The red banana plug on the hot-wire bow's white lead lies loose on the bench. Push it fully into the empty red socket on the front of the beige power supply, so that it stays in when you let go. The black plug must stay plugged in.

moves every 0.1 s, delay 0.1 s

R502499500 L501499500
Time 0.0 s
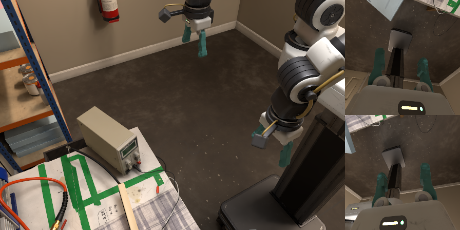C547 R516605414500600500451500587072e585515427 L556624340500600500451500587072e616521347

R501501500 L501501500
R501507500e499508500 L502507500e500508500
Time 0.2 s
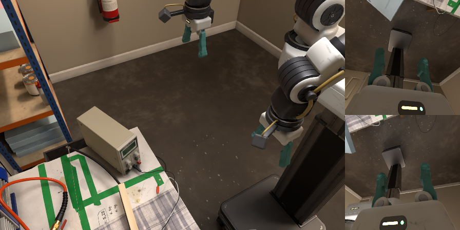C547 R516605414500600500451500587072e585515427 L556624340500600500451500587072e615521346

R501514500e500516500 L502515500e500516500
R502521500e500522500 L501522500e500522500
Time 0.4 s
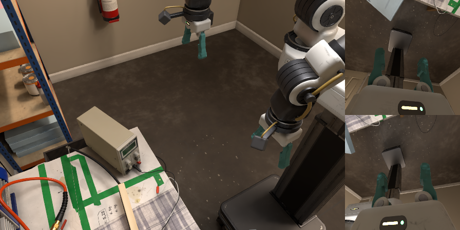C547 R516608415500600500451500587072e585518427 L556627340500600500451500587072e615524347

R502526500e498523499 L501526500e497524499
R502527500e497523499 L501526500e497524499
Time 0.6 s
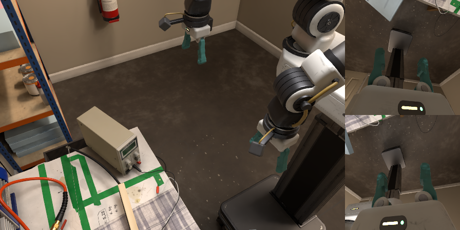C547 R516613415500600500451500587072e584523427 L556633340500600500451500587072e615529346

R501523499e499522500 L502523500e499522500
R501519500e500522500 L502520500e500521500
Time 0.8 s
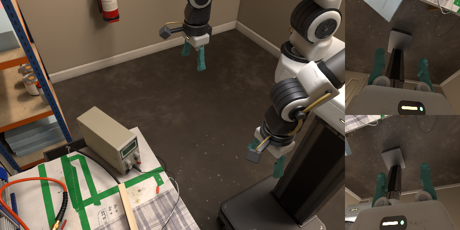C547 R516618414500600500451500587072e584528427 L556638340500600500451500587072e615533346

R502519500e500522500 L502520500e501522500
R502520500e500523500 L501521500e500523500
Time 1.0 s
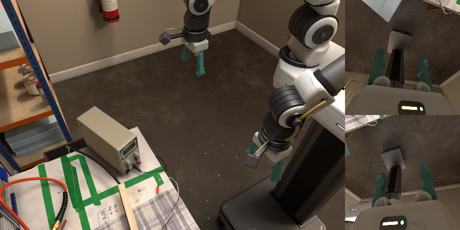C547 R516623414500600500451500587072e584532427 L556642340500600500451500587072e615538346

R501522500e499523500 L501522500e499523500
R501522500e499522500 L501522500e500522500
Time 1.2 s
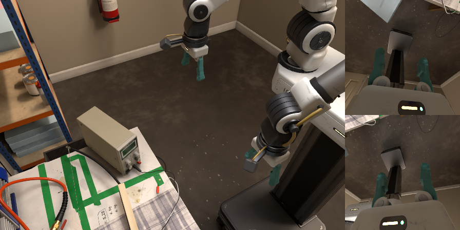C547 R516627414500600500451500587072e584537427 L556647341500600500451500587072e615542346

R501521500e500522500 L501521500e500522500
R502517500e502522500 L501517500e503521500
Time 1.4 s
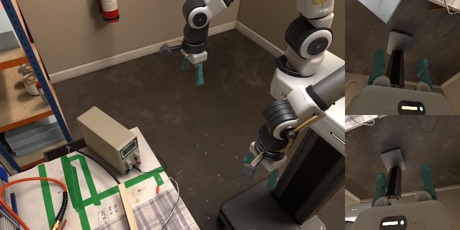C547 R516632414500600500452500587072e584541427 L556652340500600500451500587072e615547346

R502509500e503517500 L502509500e504515500
hold
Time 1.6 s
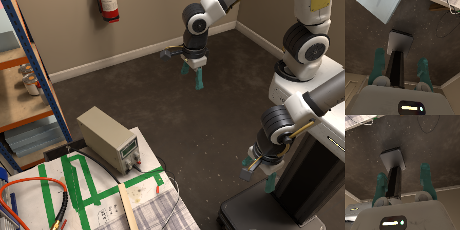C547 R516634414500600500451500587072e585545427 L556654340500600500451500587072e616550346

hold
R501500500 L501500500
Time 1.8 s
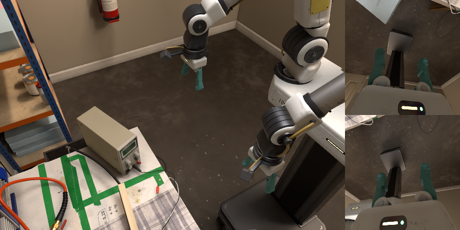C547 R516634414500600500451500587072e585545427 L557654341500600500451500587072e616551346

hold
hold
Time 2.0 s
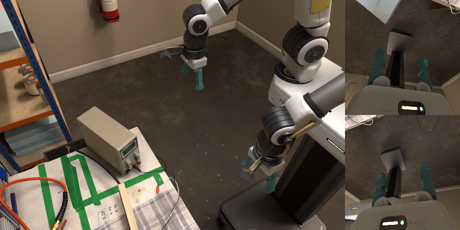C547 R516634414500600500451500587072e585545427 L556654340500600500451500587072e616551346

R499502495500505500500
R496505488500511500500
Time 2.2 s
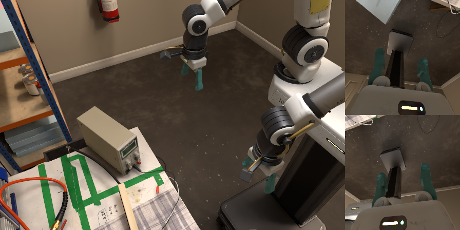C547 R516635414500600500453500589072e585546427 L556654341500600500451500587072e616551346

R491509479500518500500
R487513472500524501500
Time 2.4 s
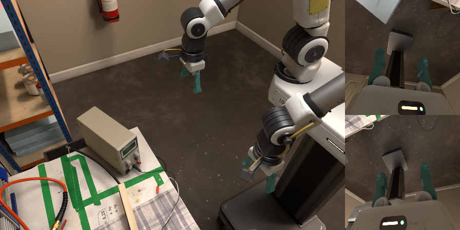C547 R514636410500600500464500593072e581547426 L557654341500600500451500587072e616551346

R484516468500529501500
R484518466499531501500
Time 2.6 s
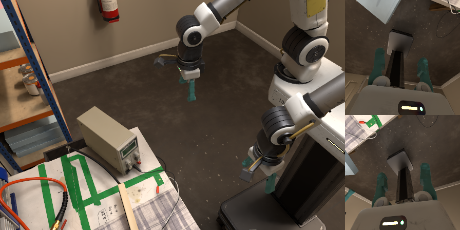C547 R511640404500600500483499599072e577549423 L556654340500600500451500587072e616551346

R484519466499532501500
R484519467499532501495
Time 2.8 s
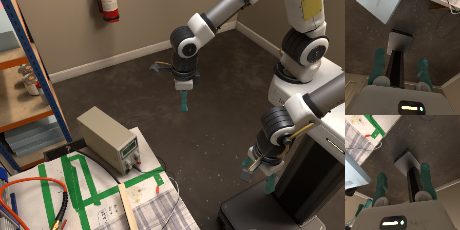C547 R507644397500600500506500600072e572552419 L556654340500600500451500587072e616551346

R484520468499532501500
R485522468499532501485
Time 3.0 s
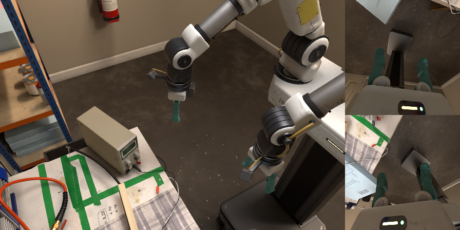C547 R504648390500600500528500596072e567556415 L556654340500600500451500587072e616551346

R485523468499532501500
R485524470500531501483
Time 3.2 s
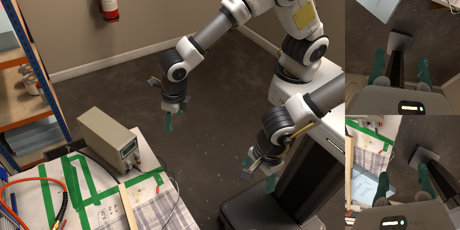C547 R500653384500600500549500587057e563560410 L556654340500600500451500587072e616551347

R486526471500532501500
R487528473499532501486
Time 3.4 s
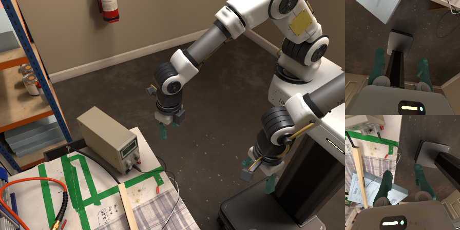C547 R497658378500600501567500574045e560566404 L556654340500600500451500587072e616551346

R488530475499532501500
R489532476499531501489
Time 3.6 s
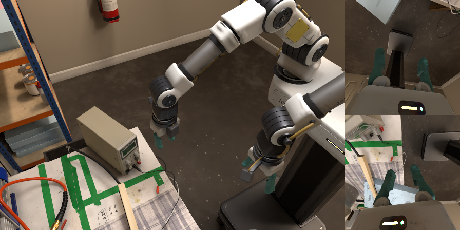C547 R494665372500600500582500557031e557572400 L556654340500600500451500587072e616551347

R490534478499531502500
R491535481499532502495
